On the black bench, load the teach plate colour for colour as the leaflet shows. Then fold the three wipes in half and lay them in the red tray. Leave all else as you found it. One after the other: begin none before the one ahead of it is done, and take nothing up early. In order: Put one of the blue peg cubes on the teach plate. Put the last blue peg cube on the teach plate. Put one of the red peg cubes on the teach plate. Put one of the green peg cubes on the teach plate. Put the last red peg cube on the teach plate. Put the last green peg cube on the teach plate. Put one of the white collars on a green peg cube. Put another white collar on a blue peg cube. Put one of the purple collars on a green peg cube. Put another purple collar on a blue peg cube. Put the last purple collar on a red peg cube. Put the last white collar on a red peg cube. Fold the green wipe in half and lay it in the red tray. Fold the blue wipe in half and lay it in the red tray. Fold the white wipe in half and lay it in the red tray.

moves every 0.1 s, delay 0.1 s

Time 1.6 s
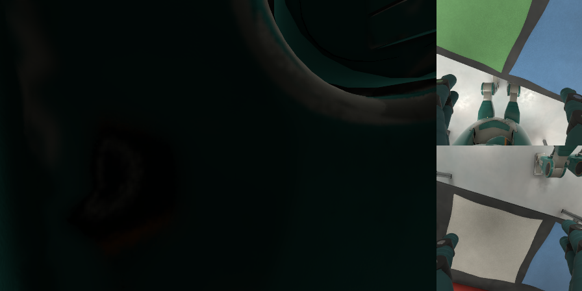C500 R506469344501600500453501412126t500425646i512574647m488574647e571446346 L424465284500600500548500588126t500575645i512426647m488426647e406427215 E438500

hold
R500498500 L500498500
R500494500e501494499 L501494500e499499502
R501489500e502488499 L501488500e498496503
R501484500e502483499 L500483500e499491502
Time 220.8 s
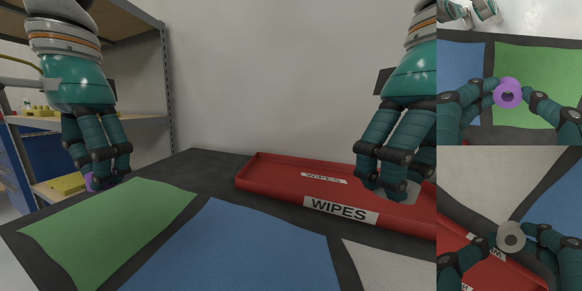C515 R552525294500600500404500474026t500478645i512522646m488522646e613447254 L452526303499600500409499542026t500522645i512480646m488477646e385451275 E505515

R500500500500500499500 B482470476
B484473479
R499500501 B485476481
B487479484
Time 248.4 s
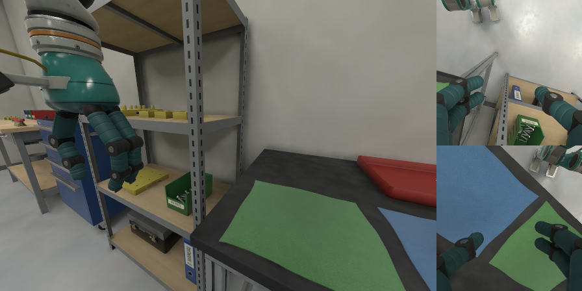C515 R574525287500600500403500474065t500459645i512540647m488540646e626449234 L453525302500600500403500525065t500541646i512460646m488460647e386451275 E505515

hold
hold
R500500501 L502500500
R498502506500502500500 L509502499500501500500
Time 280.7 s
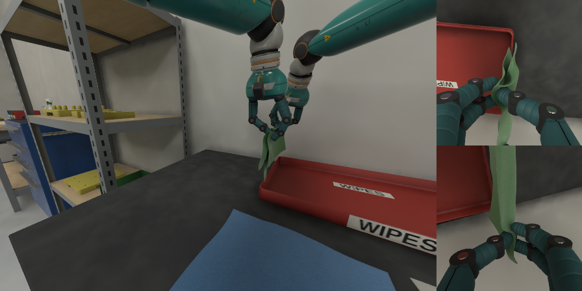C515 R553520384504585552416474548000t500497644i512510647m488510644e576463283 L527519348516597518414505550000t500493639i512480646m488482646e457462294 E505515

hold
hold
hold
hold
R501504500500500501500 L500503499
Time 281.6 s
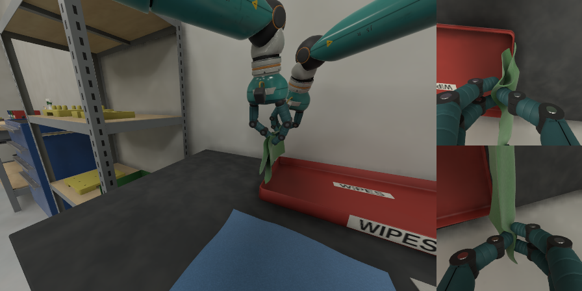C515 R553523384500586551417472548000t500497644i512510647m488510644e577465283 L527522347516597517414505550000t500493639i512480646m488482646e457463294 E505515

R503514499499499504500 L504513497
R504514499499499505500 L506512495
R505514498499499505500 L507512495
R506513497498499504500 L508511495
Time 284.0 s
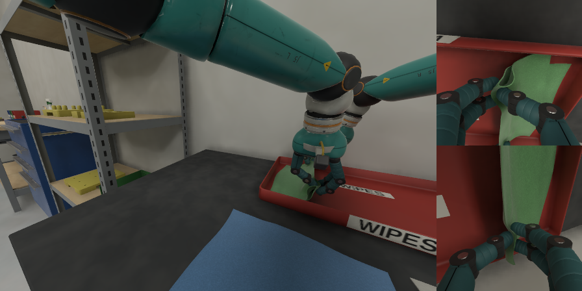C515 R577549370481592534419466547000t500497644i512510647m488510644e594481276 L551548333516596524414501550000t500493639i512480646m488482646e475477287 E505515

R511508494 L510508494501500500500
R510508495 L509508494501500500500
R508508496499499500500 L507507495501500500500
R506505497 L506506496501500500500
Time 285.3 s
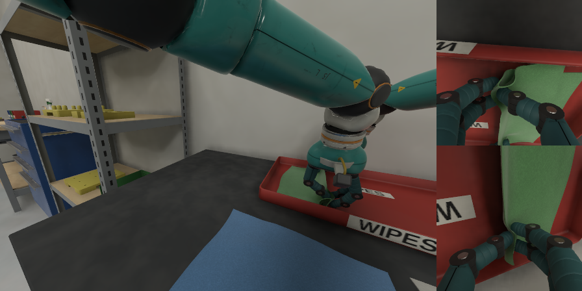C515 R583554366479592532419466547000t500497644i512510647m488510644e597484274 L557553329516595527413500550000t500493639i512480646m488482646e482480283 E505515

Rt500480501i500512499m500512502 Lt500529506i500496501m500493501
Rt500479501i500514499m500513502 Lt500527506i500493502m500491502
Lt500519503
Rt500494501 Lt500509501i500497500m500497500
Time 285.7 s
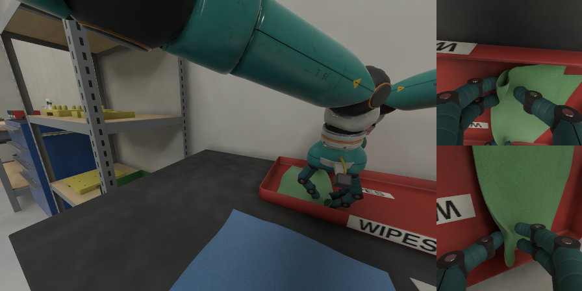C515 R583554367479592532419466547013t500485645i512515646m488517646e597484274 L557553329516595527413500550017t500514644i512479646m488480646e482480283 E505515

Rm500501500 Lt500503500
hold
Rt500501500i500500501
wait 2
R502497499 L502497499
R504494497 L504494498
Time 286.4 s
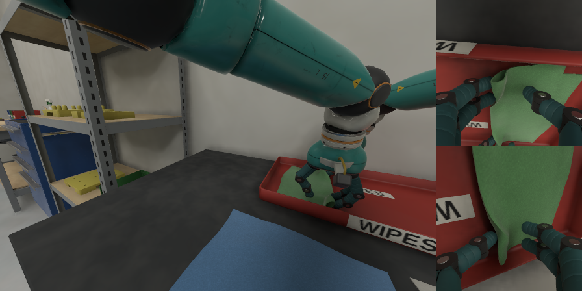C515 R583554367479592532419466547030t500476646i512523647m488523646e597484274 L557553329516595527413500550034t500526645i512475646m488475646e482480283 E505515

R505490496 L506490497
R507487496 L506487496
R507485496 L506486496
R506485497 L506486496
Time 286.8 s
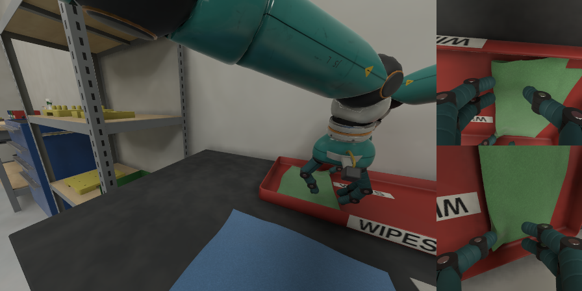C515 R585550365479593532419466547030t500476646i512523647m488523646e600481273 L559548328516595527413500550034t500526645i512475646m488475646e483478282 E505515

R505485497 L506486496
R505485497 L505485497
R504485497 L505485498
R504484498 L504485498
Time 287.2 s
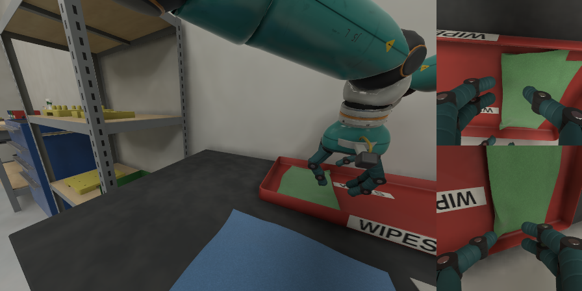C515 R588543364479593532419466547030t500476646i512523647m488523646e603477271 L561542327516595527413500550034t500526645i512475646m488475646e485475281 E505515

R503485498 L503486498
R502488498 L502487499
R502490499 L502490499
R501493500 L501493499
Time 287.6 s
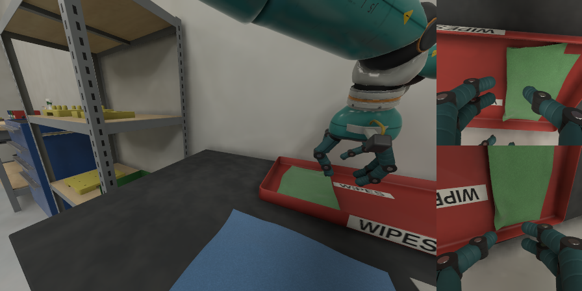C515 R589537363479593532419466547030t500476646i512523647m488523646e604474269 L563536326516595527413500550034t500526645i512475646m488475646e486472280 E505515

R501496500
L500499500
R500500500
hold
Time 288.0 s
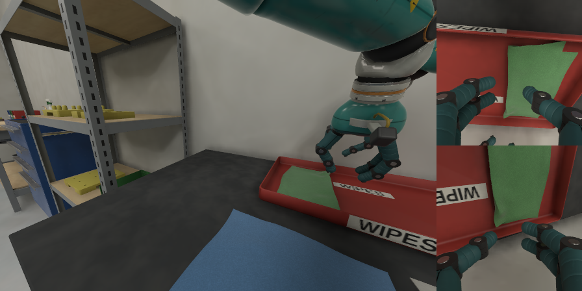C515 R589535363479592532419466547030t500476646i512523647m488523646e605473269 L563534326516595527413500550034t500526645i512475646m488475646e486470280 E505515

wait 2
L497502502501500501500t500495500i500508500m500508500
L492505505502500503500i500510500m500510500
L487508508503500504500t500495500i500505500m500505500
L484511509503500505500t500495500i500505500m500505500
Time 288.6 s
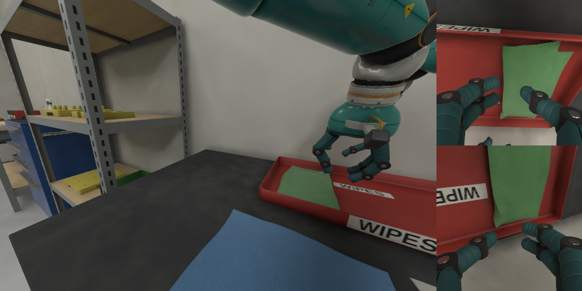C515 R589535363479593532419466547030t500476646i512523647m488523646e605473269 L561535327513595529414497550023t500522645i512482647m488482646e486471281 E505515

L483511510503500506500t500495500
L483511510503500506500t500498499i500502499
L483511510503500506500t500491497i500508498m500507498
L483512510503500506500t500498499i500502499m500502499
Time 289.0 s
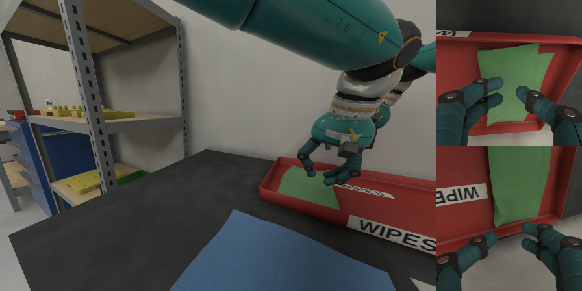C515 R589535363479593532419466547030t500476646i512523647m488523646e605473269 L553540331505594533414487550015t500517645i512485646m488485646e483472282 E505515

L485513509503500505500t500494498i500504499m500504498
L487514508503500504500t500503502i500497501m500497501
L490515506
L492515505
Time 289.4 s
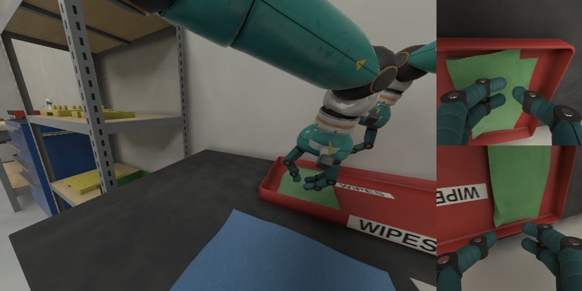C515 R589535363479593532419466547030t500476646i512523647m488523646e605473269 L547546335499593537415479549009t500514644i512487646m488487645e482474283 E505515

L494512504
L496509502
L499505501
L500502500
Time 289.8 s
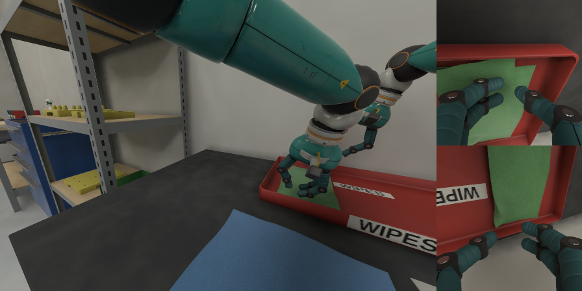C515 R589535363479593532419466547030t500476646i512523647m488523646e605473269 L545551337499593537415479549013t500516645i512486646m488486646e480477284 E505515

hold
hold
L500501500
L500503500
L500504500
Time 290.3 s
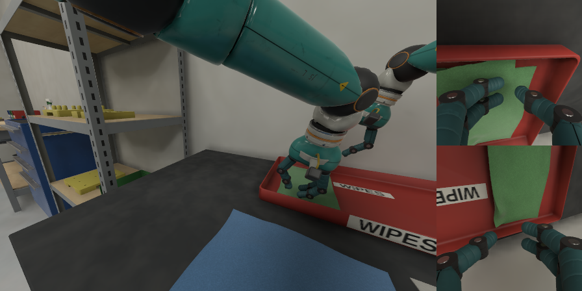C515 R589535363479593532419466547030t500476646i512523647m488523646e605473269 L545552337499593537415479549013t500516645i512486646m488486646e480477284 E505515

L500504500
L500503500
L500502500
L499501501
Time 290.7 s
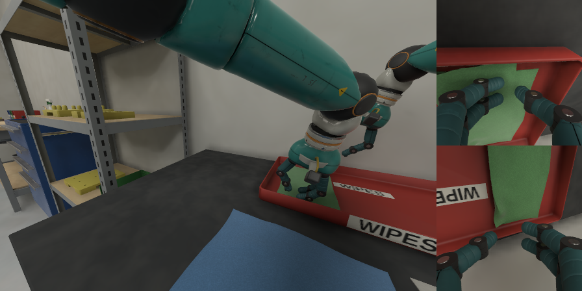C515 R589535363479593532419466547030t500476646i512523647m488523646e605473269 L545553337499593537415479549013t500516645i512486646m488486646e481479284 E505515

L498500502
L498500503
L498500503
L498500503
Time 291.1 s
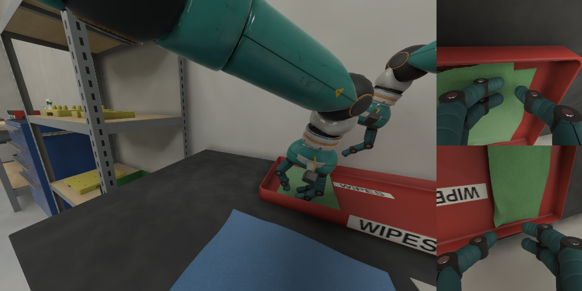C515 R589535363479593532419466547030t500476646i512523647m488523646e605473269 L544553337499593537415479549013t500516645i512486646m488486646e480479284 E505515

L498500503
L498500503
L498500503
hold
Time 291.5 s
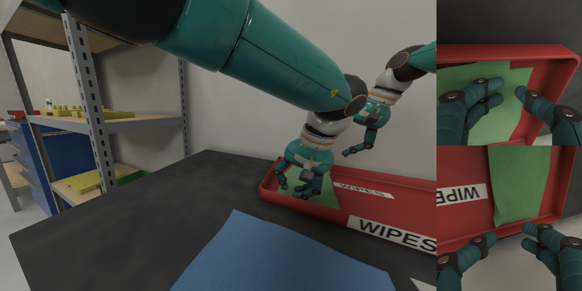C515 R589535363479593532419466547030t500476646i512523647m488523646e605473269 L543553339499593537415479549013t500516645i512486646m488486646e480479285 E505515

hold
hold
L503500499
L505500497
L504501497
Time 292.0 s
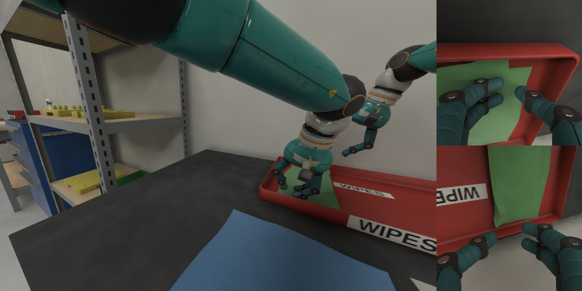C515 R589535363479593532419466547030t500476646i512523647m488523646e605473269 L543553339499593537415479549013t500516645i512486646m488486646e480479284 E505515

L501502500
L499502501
L498501502
L498500503i500499501
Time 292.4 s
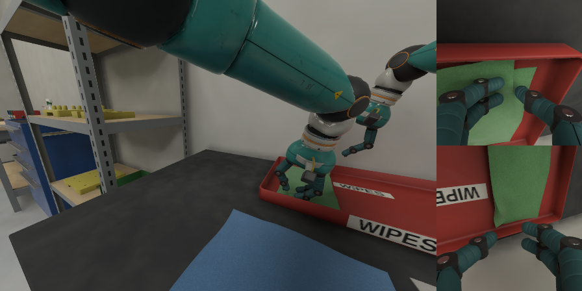C515 R589535363479593532419466547030t500476646i512523647m488523646e605473269 L544554338499593537415479549013t500516645i512486646m488486646e481480284 E505515

L498500503
L498501503
L498501503
L498501503
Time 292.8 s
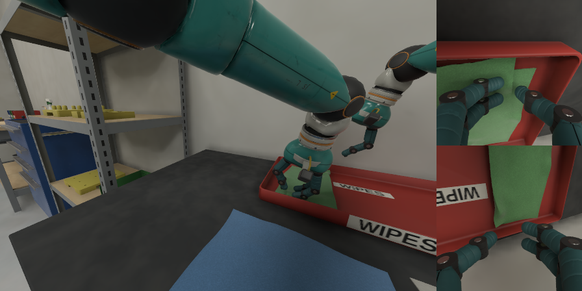C515 R589535363479593532419466547030t500476646i512523647m488523646e605473269 L543554340499593537415479549013t500516645i512486646m488486646e481480284 E505515

L498501503i500498501
hold
hold
hold
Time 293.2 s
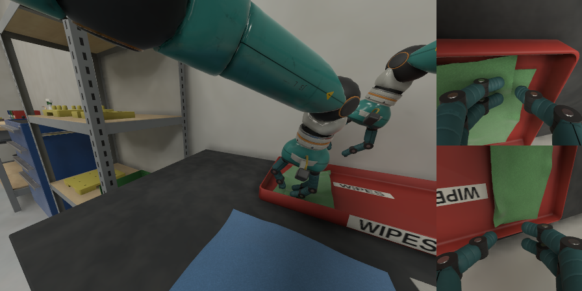C515 R589535363479593532419466547030t500476646i512523647m488523646e605473269 L542554341499593537415479549013t500516645i512486646m488486646e480480284 E505515

R497501501501500500500 L499498501t500509500i500489500m500491500
R494502502502501499500 L499495501t500516500i500478500m500484500
R491502504502501498500 L500492500i500477499m500485500
R488502505503501498500 L500489500i500490500
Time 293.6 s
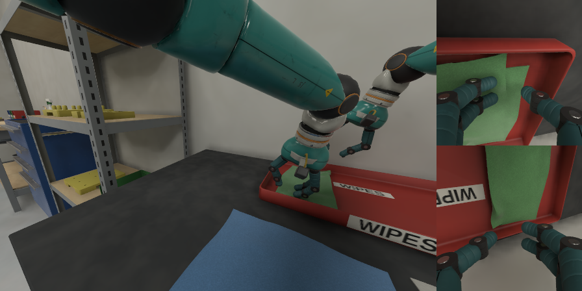C515 R588536363481592534419466547030t500476646i512523647m488523646e605473269 L542553341499593537415479549036t500527646i512472647m488475646e480479284 E505515

R486504505503501498500 L499488501i500500499
R487504505503501498500 L498488501i500504500
R486503505503501499500 L498489501
R486504505503502499500 L496489502
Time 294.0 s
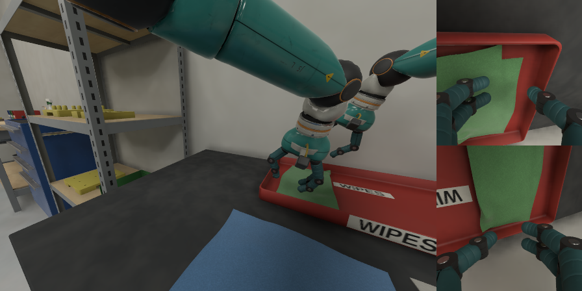C515 R582537366484591538419466547030t500476646i512523647m488523646e604473270 L542547341499593537415479549046t500532646i512468646m488469646e479476285 E505515

R487504505503502498500 L494491503499500500500
R487503505503501498500 L493493504
R487503505503501498500 L491496506498499500500
R486505505503501498500e494496504 L490498506497499499500
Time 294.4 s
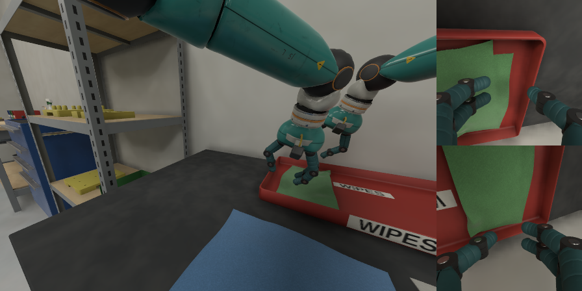C515 R576539368487589543419466547030t500476646i512523647m488523646e602473271 L539544343499593536415480549046t500532646i512469646m488469646e476473287 E505515

R487506505502501499500 L490500506497500499500
R488506506502501499500 L490500507497500500500
R489507506 L490500506497500500500
R490508506 L490500506497499499500
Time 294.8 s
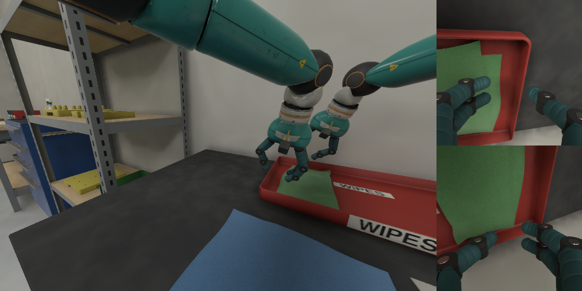C515 R570541370489588546419466547030t500476646i512523647m488523646e599472273 L535543345499595532415483550046t500532646i512469646m488469646e473473289 E505515

R491509506 L490501506497499499500
R489509506 L491504506497500499500
R490509506 L493508504
R491509506 L496510502
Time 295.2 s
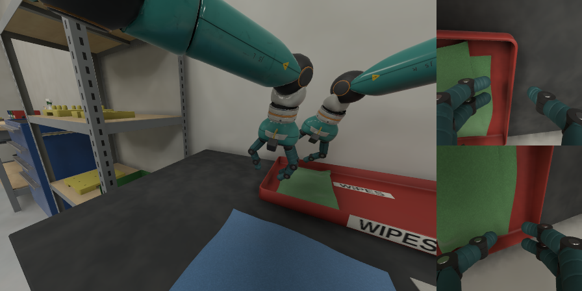C515 R566545373489588546419466547030t500476646i512523647m488523646e595475276 L530545348501596528414486550046t500532646i512469646m488469646e470474290 E505515

R492510505 L498511501
R493512504 L499511501
R494513503 L499511501
R496511502 L500510500
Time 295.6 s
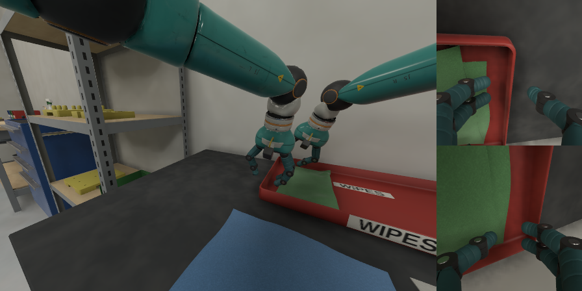C515 R563550375489588546419466547030t500476646i512523647m488523646e590478279 L529549348501596527414486550046t500532646i512469646m488469646e469477290 E505515

R497508501 L500507500
R499506501 L500505500
hold
hold
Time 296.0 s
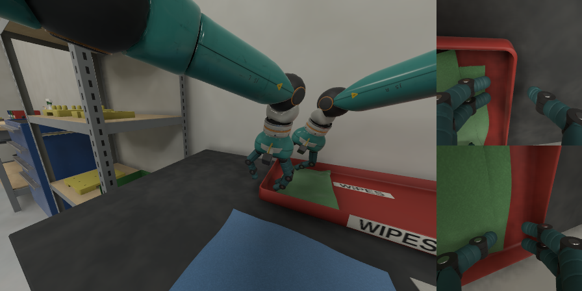C515 R562553376489588546419466547030t500476646i512523647m488523646e588480279 L529552348500596528414486550046t500532646i512469646m488469646e470479290 E505515

hold
R501501499 L501501497
R502501499 L502501494
R503502499 L503502494
R502502499 L502502495
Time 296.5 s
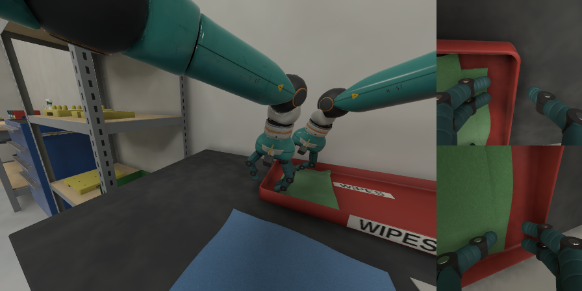C515 R562553376489588546419466547030t500476646i512523647m488523646e589481279 L530553347501596528415486550046t500532646i512469646m488469646e470479290 E505515

R501503499 L502503496
L500503499
R501502500 L500503500
L500503500
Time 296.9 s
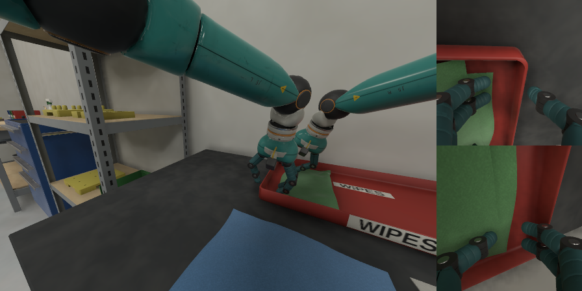C515 R562554375489588546419466547030t500476646i512523647m488523646e589481279 L531554345501596528414486550046t500532646i512469646m488469646e470479290 E505515

R500501501
R501500503 Li500500501
R501500503
R502500503
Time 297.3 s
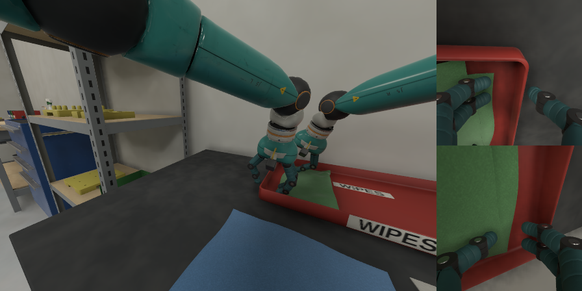C515 R563555376489588546419466547030t500476646i512523647m488523646e589482279 L531554346501596528414486550046t500532646i512470646m488469646e470479290 E505515

R502500503
R502500503 Li500499501
hold
Li500498501
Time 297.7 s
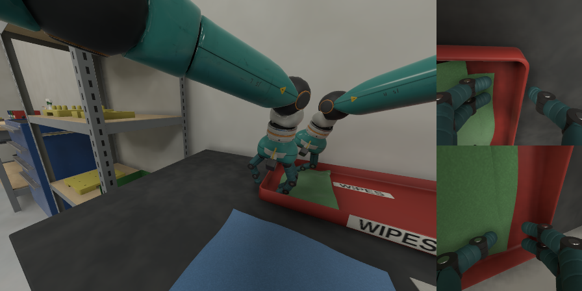C515 R564555377489588546419466547030t500476646i512523647m488523646e587483280 L531554345501596527414487550045t500532646i512470646m488469646e470479290 E505515

hold
R500500501
Li500498502
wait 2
Li500497501
R500501501
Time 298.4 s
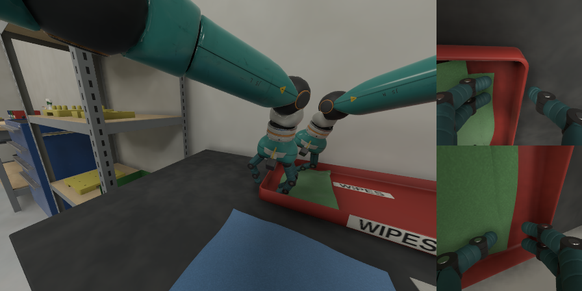C515 R564555377489588546419466547030t500476646i512523647m488523646e587483280 L531554346501596527414487550045t500532646i512470647m488469646e470479290 E505515

hold
R500502500
R501502501
R502502503t500499500 Li500497500
R502501504
R502501503 Li500496500
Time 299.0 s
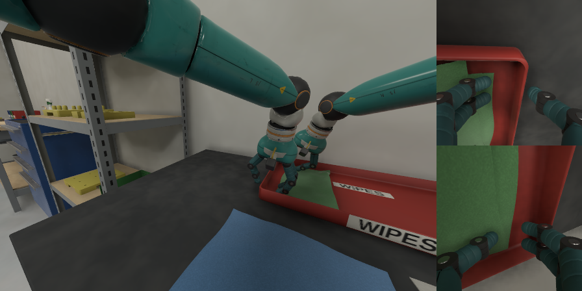C515 R564555378489588546419466547028t500477645i512523647m488523646e586483280 L531554346501596527414487550046t500532646i512469647m488469646e470479290 E505515

R502501503
R502501504t500497500 Li500497501
Rt500497501
R501501501
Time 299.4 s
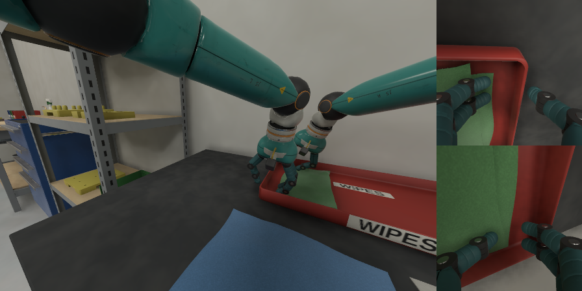C515 R565555379489588546419466547029t500477645i512523647m488523646e585484281 L531554346501596528414487550046t500532646i512469646m488469646e470479290 E505515

hold
Rt500497501
hold
R501501501 L499502499
L499502498i500497502
R501501502 L499502498
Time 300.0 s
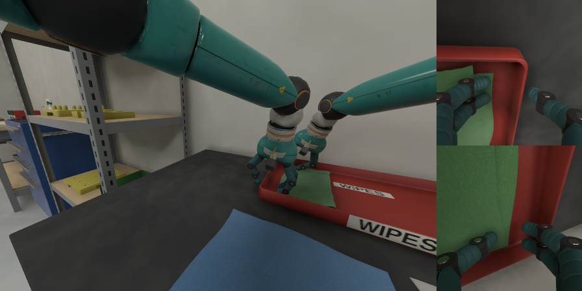C515 R565555379489588546419466547029t500477645i512523647m488523646e585484281 L530554345501596528414487550046t500532646i512469646m488469646e469479290 E505515

L498503498
R501502502t500497501 L498503497500500501500i500497501
L498503497
R501502501
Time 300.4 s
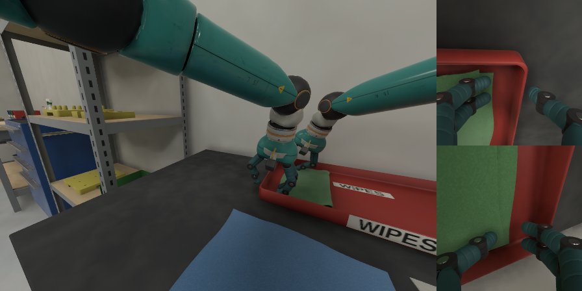C515 R565555380489588546419466547030t500476645i512523647m488523646e584485281 L530554345501596528414486550046t500532646i512469647m488469646e468479291 E505515

R501502502
Li500497500
hold
hold
R501498501 L500499500
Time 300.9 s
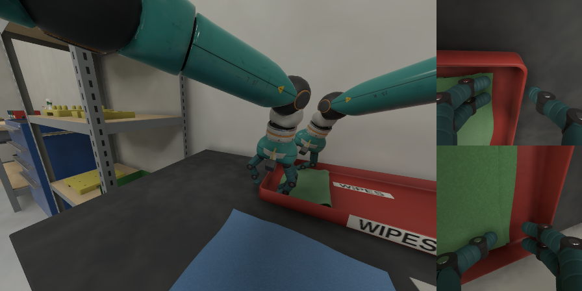C515 R565555380489588546419466547030t500476645i512523647m488523646e583485281 L530554344501596528414486550046t500532646i512468647m488469646e468478291 E505515

R501494501t500496501 L500494500i500498501
R500488500t500497501 L500488500
R499483499t500501500 L500483500i500501500
R498482498t500503499 L500481499i500502499
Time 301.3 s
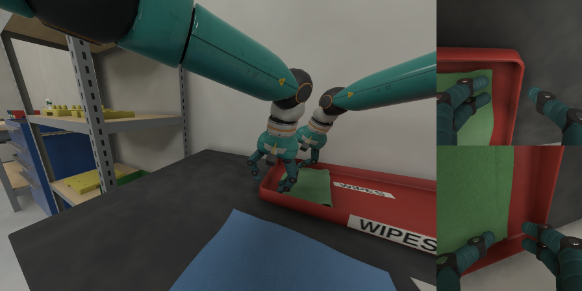C515 R565551380489588546419466547033t500473646i512523647m488523646e584483281 L530550344500596528414486550047t500532646i512466647m488469646e467477291 E505515

R499485498 L500482499i500503499
R499485497 L501483497
R498485495499500500500 L503485494499500499500i500501500
R499485493498500500500 L504486491498500498500
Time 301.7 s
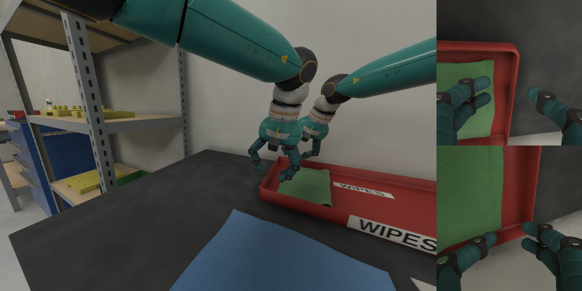C515 R565544379489588546419466547030t500476645i512523647m488523646e587478280 L530542343501596528414486550046t500532646i512469646m488469646e466471292 E505515

R498486492497499499500 L505487489497500498500
R498487491497499498500 L506489487497500498500
R498489490497500499500 L506490487497500498500
R499488490497500499500 L506489488497500498500
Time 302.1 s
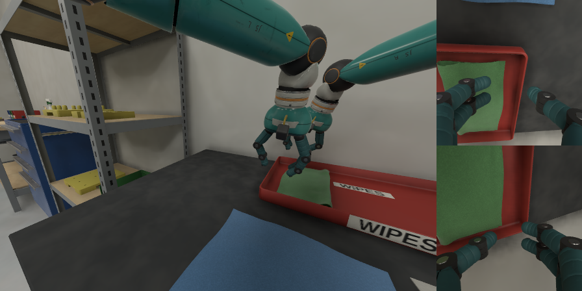C515 R564538376491590543418469547030t500476645i512523647m488523646e590473279 L533537339503597525414490550046t500532646i512469647m488469646e465468292 E505515

R499488490497499499500 L506488488497500498500
R498487490497499499500 L506489487498499498500
R498487490497500499500 L506490487498499498500
R498489490497499498500 L506490489497500498500
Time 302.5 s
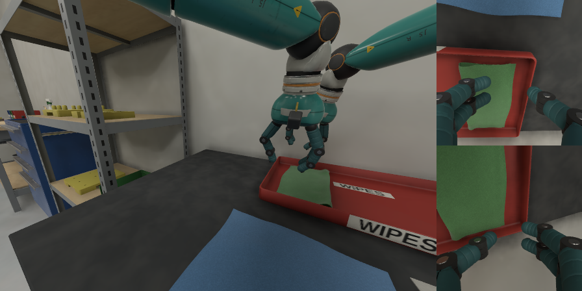C515 R564532371492592539417472548030t500476645i512523647m488523646e592468277 L536531332507597521413495550046t500532646i512469647m488469646e464464292 E505515

R499490492497499498500 L505491490498500498500
R500493494 L503493492499500498500
R499495496498500500500 L502495495
L501498498499500500500
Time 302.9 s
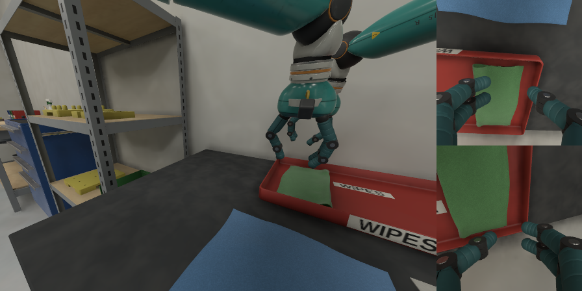C515 R564528367494593536416476549030t500476645i512523647m488523646e593465276 L538527329510598519413499550046t500532646i512469647m488469646e463462292 E505515

R499499499 L501500499499500500500
hold
hold
B499501500
B493504498
